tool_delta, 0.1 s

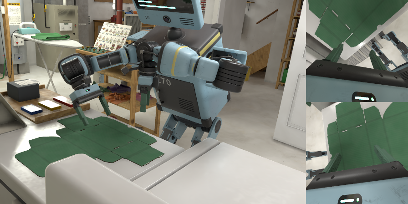R -187 436 1043, 50 81 -30, -64 12 -76, 100. L -6 382 1059, -1 100 -5, 13 5 99, 80. Base. Camera 517, 2 33 94, 100 -7 0

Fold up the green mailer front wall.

R500501500500500500500 L514510520500500517500 B500500500
